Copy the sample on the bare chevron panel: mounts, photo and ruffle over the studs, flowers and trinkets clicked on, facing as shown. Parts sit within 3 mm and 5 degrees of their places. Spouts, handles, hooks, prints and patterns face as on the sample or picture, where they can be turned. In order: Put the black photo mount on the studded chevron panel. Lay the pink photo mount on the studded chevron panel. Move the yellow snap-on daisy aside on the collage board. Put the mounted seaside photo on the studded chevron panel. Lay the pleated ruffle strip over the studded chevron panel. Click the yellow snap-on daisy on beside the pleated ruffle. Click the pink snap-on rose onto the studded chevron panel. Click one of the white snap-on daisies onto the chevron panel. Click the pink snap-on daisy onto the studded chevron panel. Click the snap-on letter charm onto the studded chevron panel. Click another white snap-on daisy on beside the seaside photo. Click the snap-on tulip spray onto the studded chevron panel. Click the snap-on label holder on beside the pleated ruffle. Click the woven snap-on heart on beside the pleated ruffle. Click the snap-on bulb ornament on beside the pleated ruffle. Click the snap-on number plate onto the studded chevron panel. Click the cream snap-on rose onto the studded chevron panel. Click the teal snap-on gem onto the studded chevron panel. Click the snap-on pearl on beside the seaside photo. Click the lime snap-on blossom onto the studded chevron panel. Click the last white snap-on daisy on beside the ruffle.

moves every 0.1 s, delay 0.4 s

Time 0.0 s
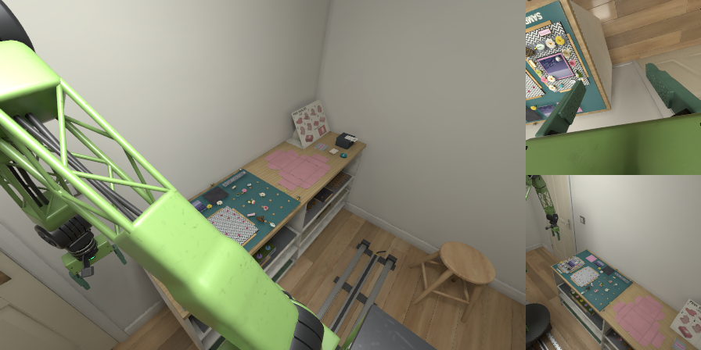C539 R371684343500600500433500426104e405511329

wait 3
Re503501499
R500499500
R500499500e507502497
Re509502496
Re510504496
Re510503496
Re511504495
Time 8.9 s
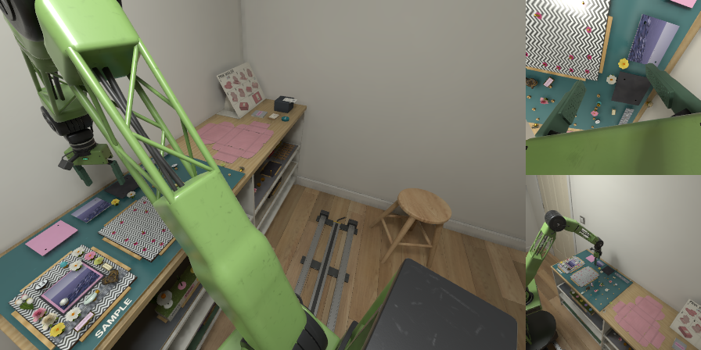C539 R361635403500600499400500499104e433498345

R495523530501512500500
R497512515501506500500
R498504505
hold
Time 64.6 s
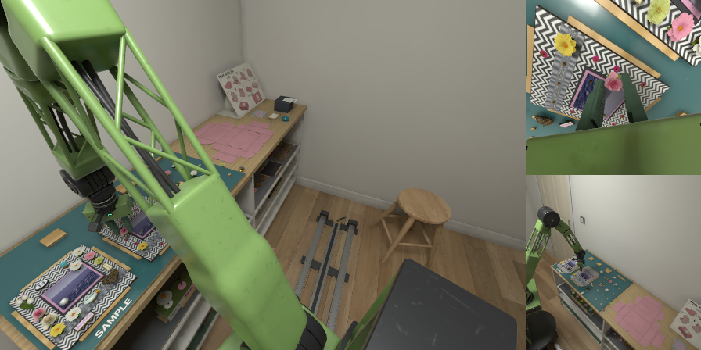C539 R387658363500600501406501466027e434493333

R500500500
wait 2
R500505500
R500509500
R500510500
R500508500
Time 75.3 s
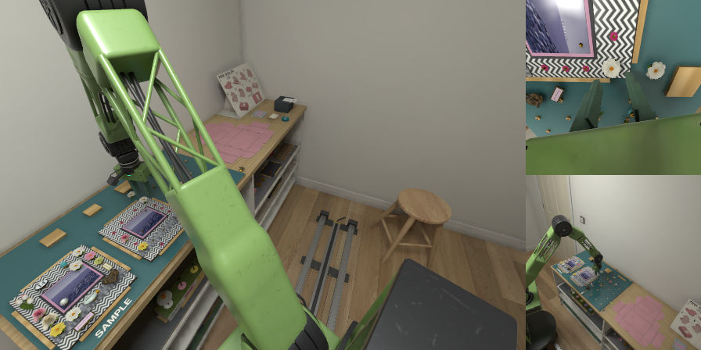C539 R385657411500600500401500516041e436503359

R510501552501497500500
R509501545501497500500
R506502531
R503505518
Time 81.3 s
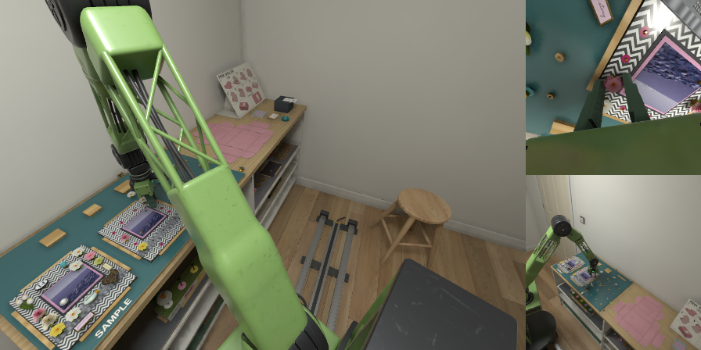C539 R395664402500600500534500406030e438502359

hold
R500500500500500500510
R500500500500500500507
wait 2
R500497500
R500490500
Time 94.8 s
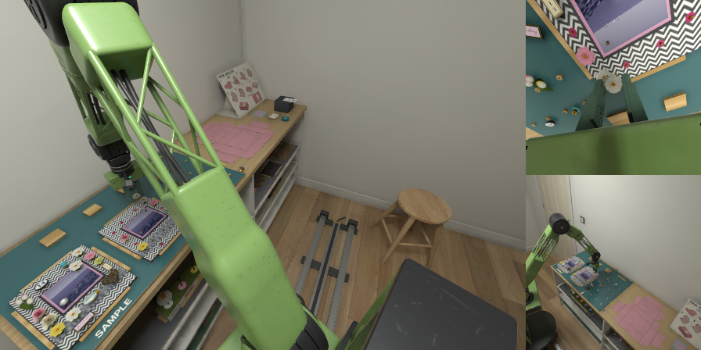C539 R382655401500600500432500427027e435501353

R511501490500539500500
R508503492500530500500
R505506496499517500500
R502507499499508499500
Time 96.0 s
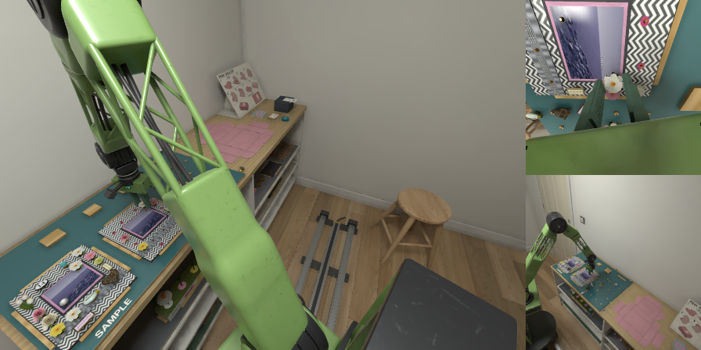C539 R391657393500600500401500517030e438498351

R500508500
R500509500500501500500
R500506500
hold
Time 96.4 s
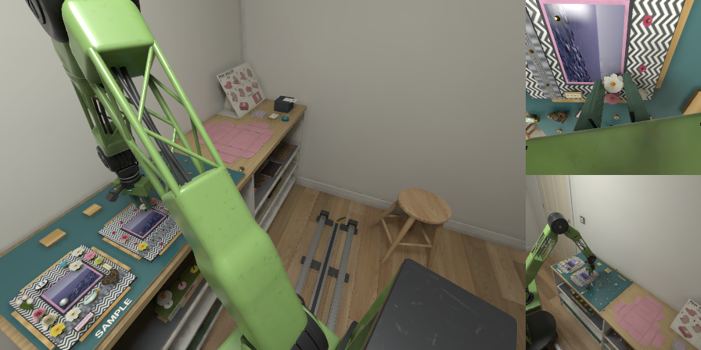C539 R391661393500600500401500517030e436499352

R500503500500500500500
R500501500
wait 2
R500500500500500500510
R500500500500500500507
hold
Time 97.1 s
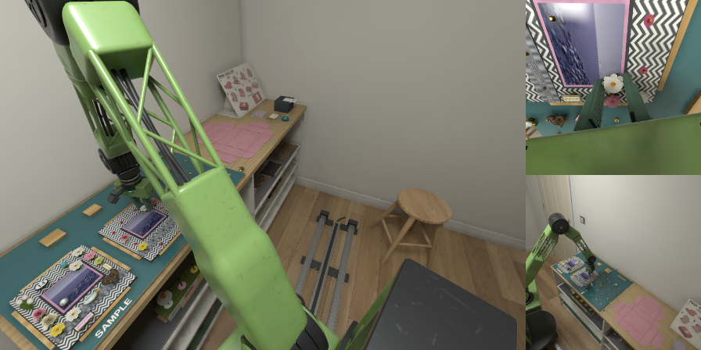C539 R391662393500600500402500518031e435500353

hold
R500497500
R500491500
R502485504
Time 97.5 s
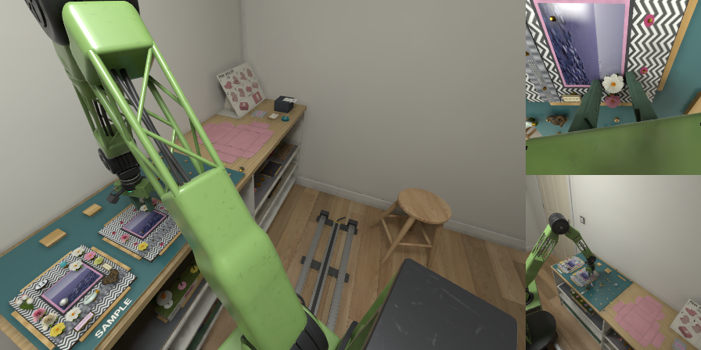C539 R391662393500600500402500518038e435500353

R505483511500499500500
R511487523500497500529
R518495538500496500500
R524500551500496500500
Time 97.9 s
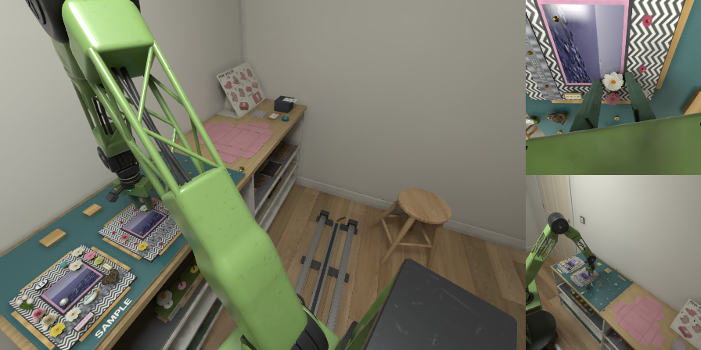C539 R391660393500600500402500518038e436499352

R527501557500495500500
R526499555500495500500
R523500550501495500500
R517502537501496499500
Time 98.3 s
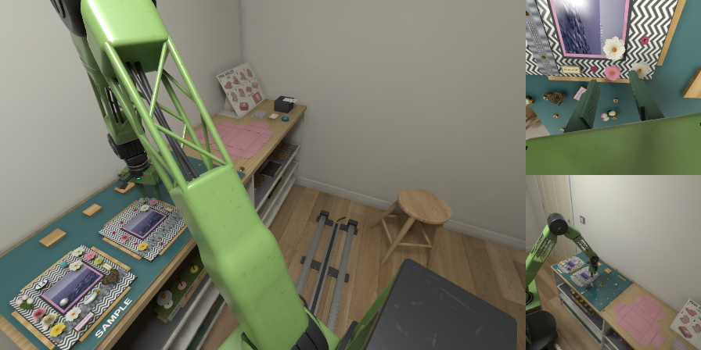C539 R397656406500600500401500513055e442498355

R510505522
R504505510
hold
R500501500
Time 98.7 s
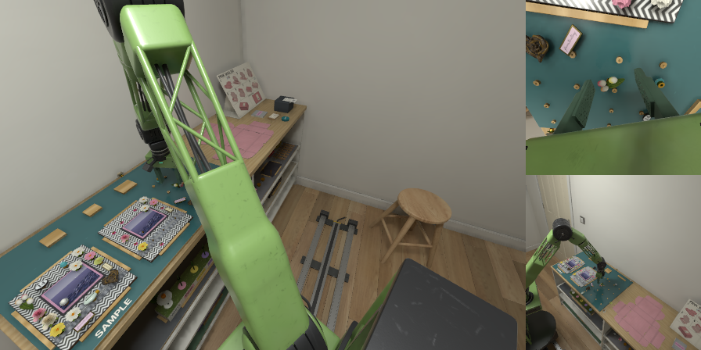C539 R407656428500600500400500506067e449502368

hold
hold
hold
R500506500
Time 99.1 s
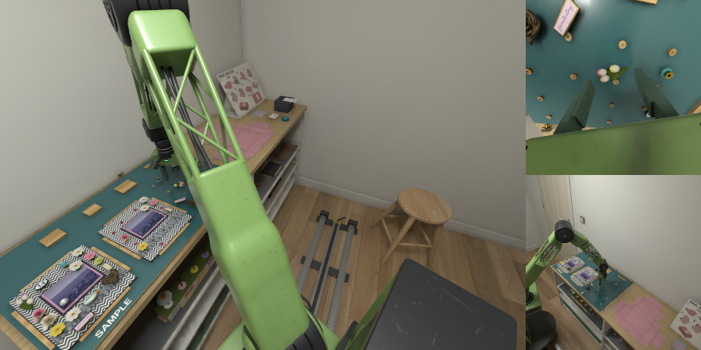C539 R409657432500600500400500505067e450504372

R500513499500499501500
R500517500
R500516500
R500512500
R500508500
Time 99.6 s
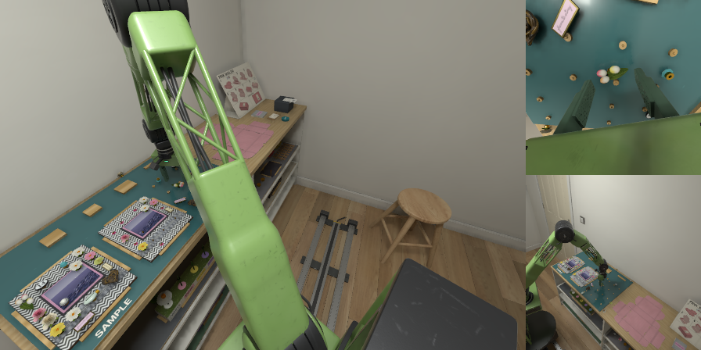C539 R409659432500600500400500505067e450504373

R500504500
hold
hold
R500499500500500500482
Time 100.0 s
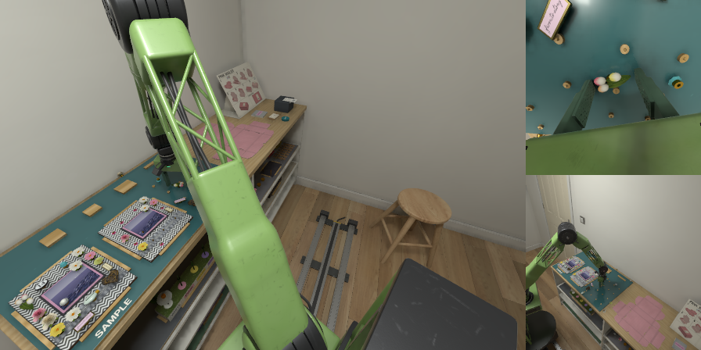C539 R409665432500600500400500504067e448508376

hold
hold
hold
hold
hold
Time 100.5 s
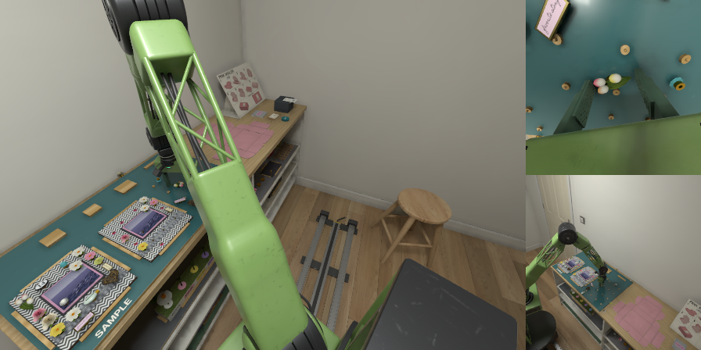C539 R409666432500600500400500504067e447508377

hold
R500500500500500500494
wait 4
R500494499500499500500
R498486497500496500500
R494476489500487500500
R489473480500476499500
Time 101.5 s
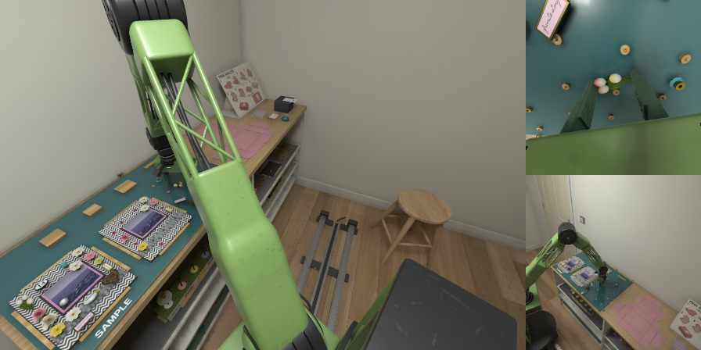C539 R409666432500600500400500504054e447508377

R483479470500464500500
R480491464499456500500
R478498461499452500500
R477500461500451500500
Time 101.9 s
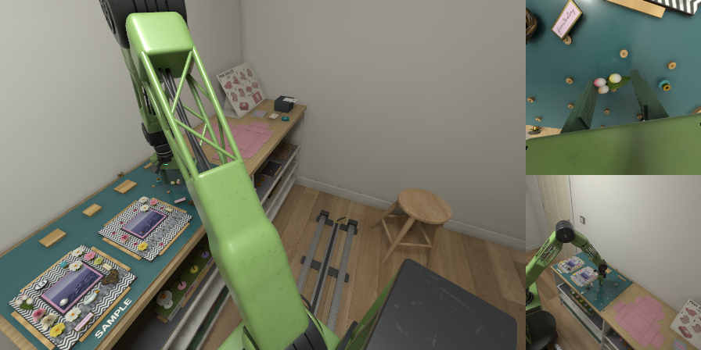C539 R408660430500600500400500496054e449505372

R478500460500451500500
R478500460500451500500
R478500461500451500500
R477501461499451500500
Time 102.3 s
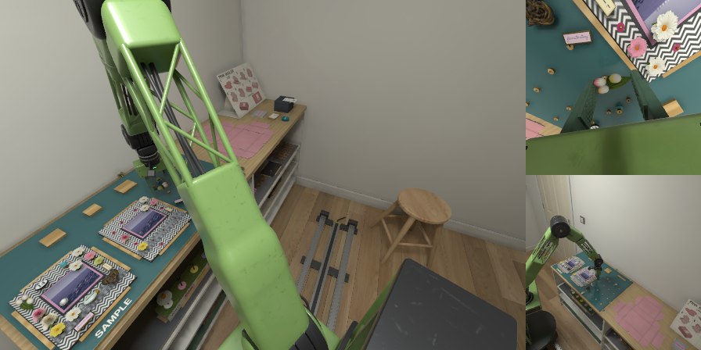C539 R398655413500600500427500432054e445500362

R477500461499451500500
R478500460500451500500
R478500460500451500500
R478500461500451500500
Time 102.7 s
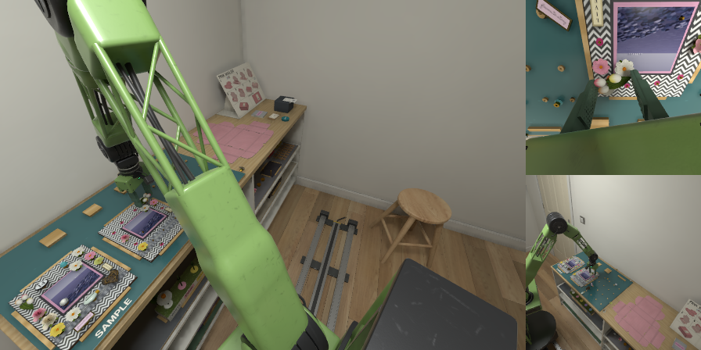C539 R390655398500600501481501402054e439498352

R480503465499456500500
R483506470499463500500
R489509481499476500500
R495509490500487500500
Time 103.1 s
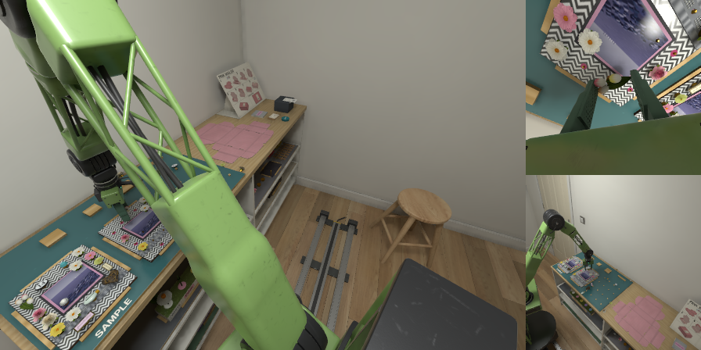C539 R379655379500600500559500419054e433496342

R498506497
R499503499500498501500
R500501500
R500500500500500500500
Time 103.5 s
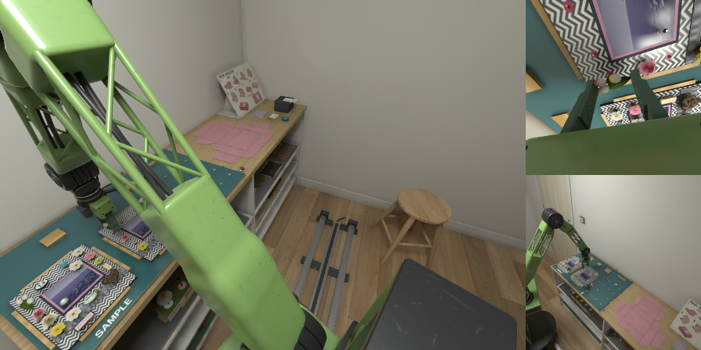C539 R373657369500600500589500454054e428497336

hold
hold
hold
R500505500
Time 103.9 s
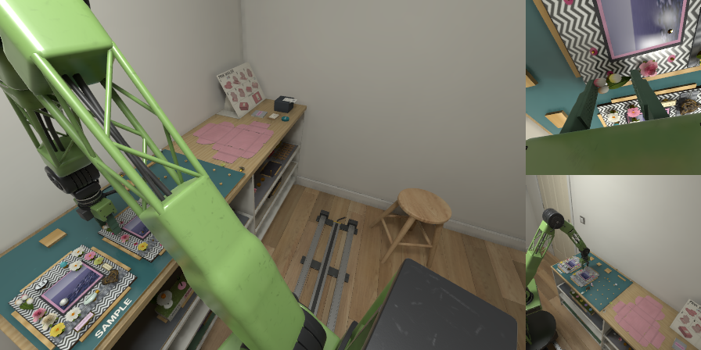C539 R373659368500600500591500458055e426498336

R500509500500500500504
R500510500
R500508500
R500508500
R500509500
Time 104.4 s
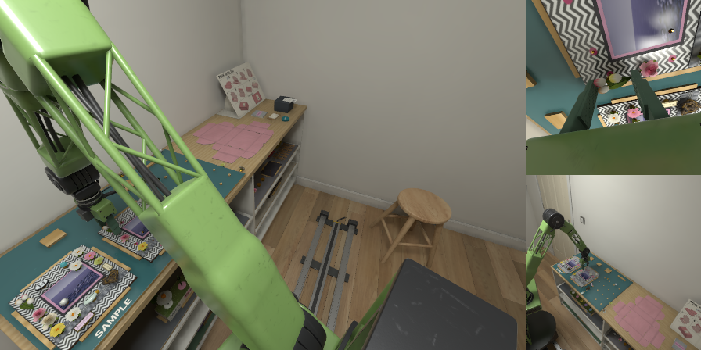C539 R373660368500600500590500457055e426498336

R500506500
hold
R500503500
R500501500
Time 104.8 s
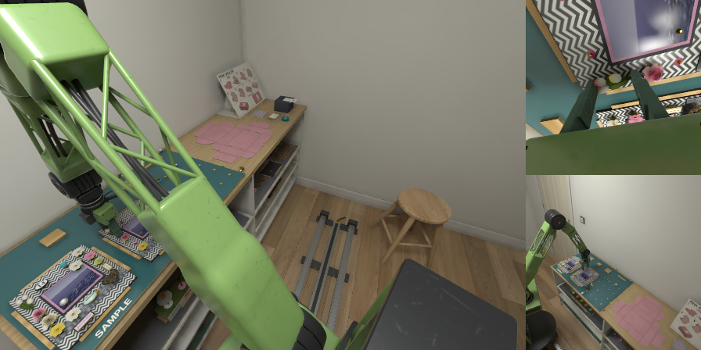C539 R373664368500600500590500457055e423501337

hold
hold
R500501500500500500510
R500501500500500500507
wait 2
R500497500
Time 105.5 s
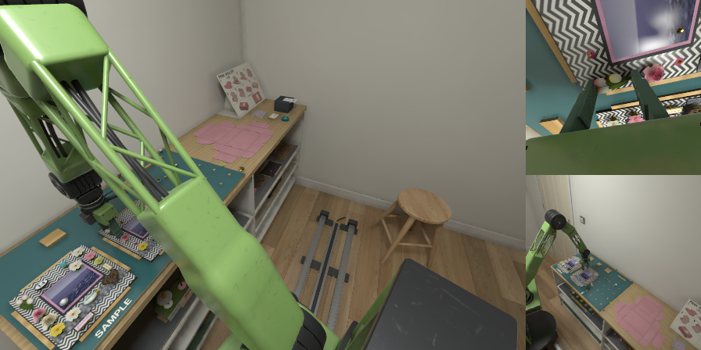C539 R373664368500600500591500457055e423501338

R500492500
R502485501500501500500
R504480504500502500500
R512482511500505500467
R522491520500509500500
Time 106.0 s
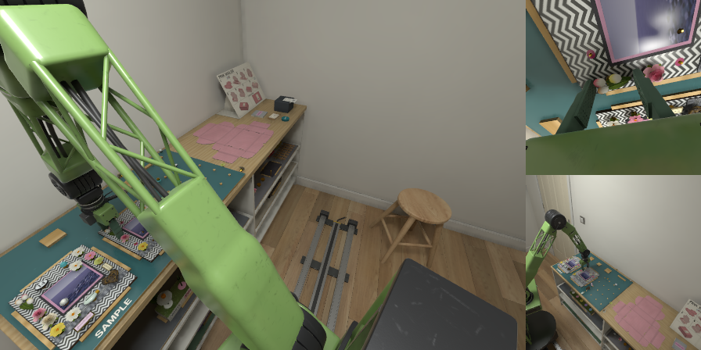C539 R373664368500600500590500457062e423501337

R532498530500513500500
R539499536500516500500
R544499538500518500500
R545500539500518500500
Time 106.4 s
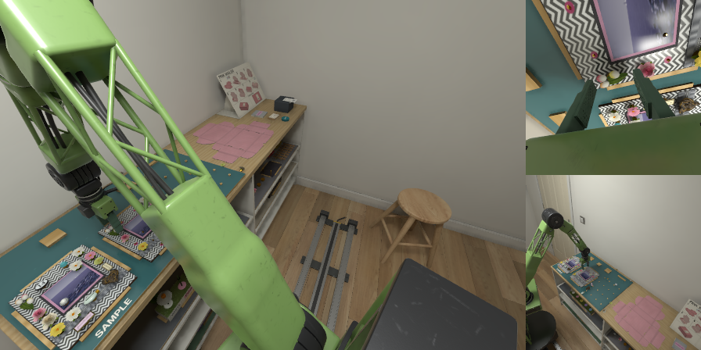C539 R374657369500600500590500455062e429497336

R545501540500518500500
R545501540500518500500
R541502536500517499500
R535504531501514499500
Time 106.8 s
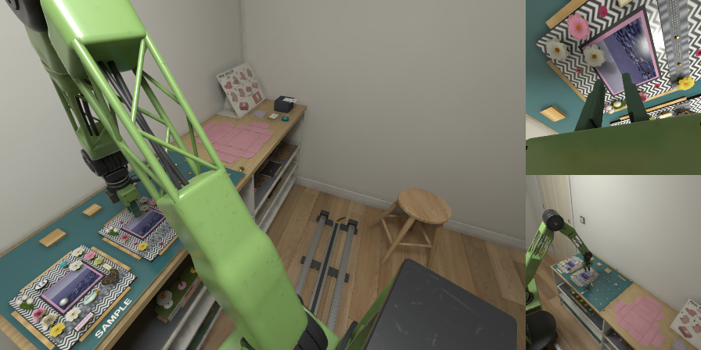C539 R391656384500600500576500435029e439495345

R525506522501510499500
R514507513500506500500
R505506505
R502504502
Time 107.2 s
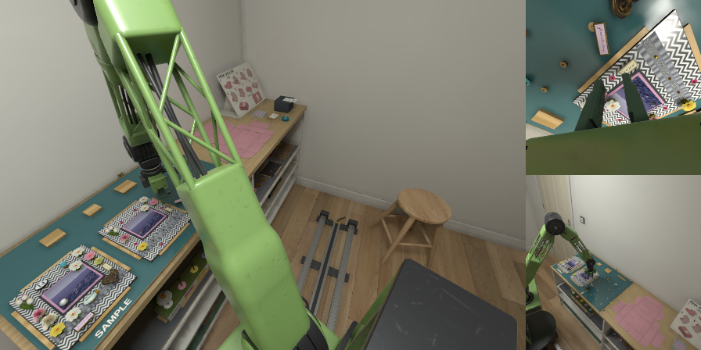C539 R409656401499600499557500418029e450495355

R501501500
hold
hold
hold
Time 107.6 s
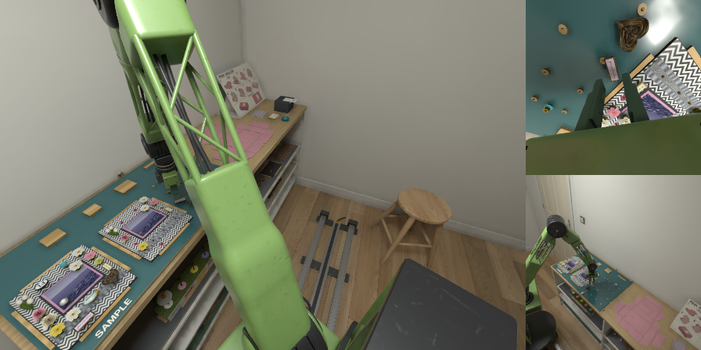C539 R417659407499600499548500412029e453496361

R502506501
R504513502
R503518502
R501518501
R500514500
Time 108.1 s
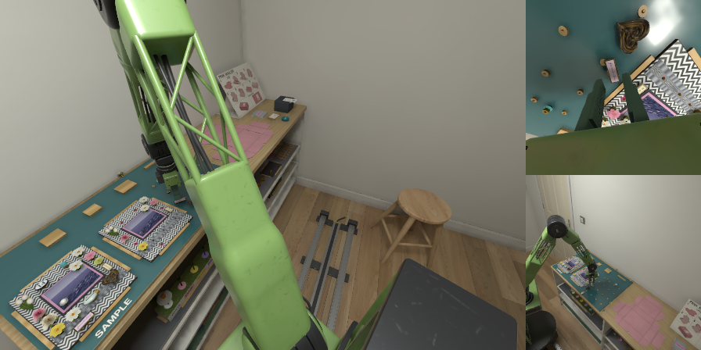C539 R417659408500600500548500412029e453496361

R500508500
R500503500
hold
R500500500500500499481
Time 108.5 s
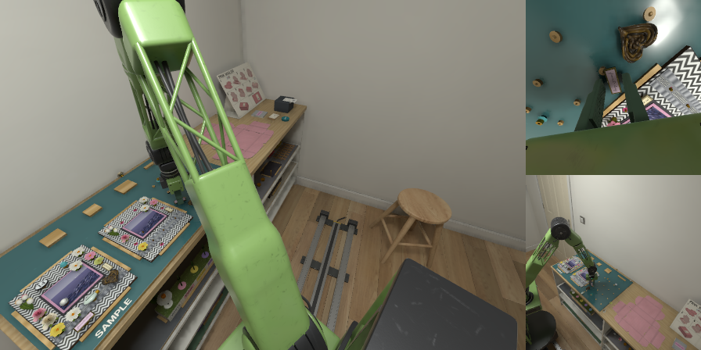C539 R418667408500600500548500412029e451500366

hold
hold
R500500500
hold
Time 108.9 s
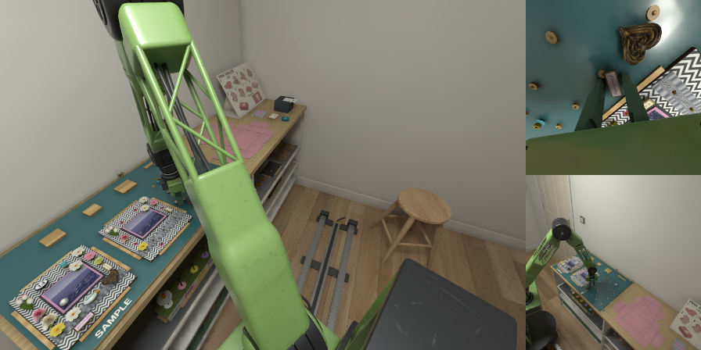C539 R418668408500600500548500412029e449501367

hold
hold
R500500500500500500504
hold
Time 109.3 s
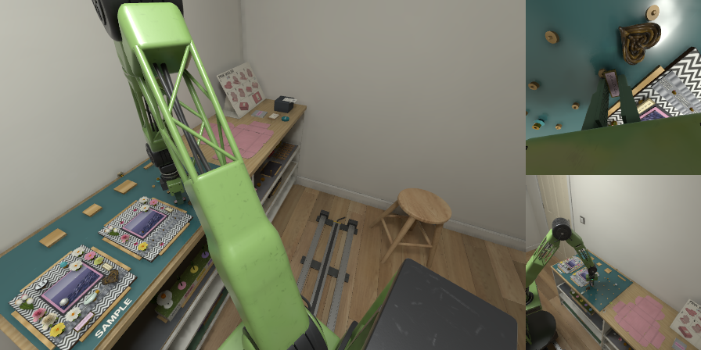C539 R418668408501600500548499412017e449501367

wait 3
R500495500
R500488499500502500500
R500477494501509500500
R499472488501517500500
R500478481500526500500
R500490477499533500500
R500498474500537500500
R499499473500538500500
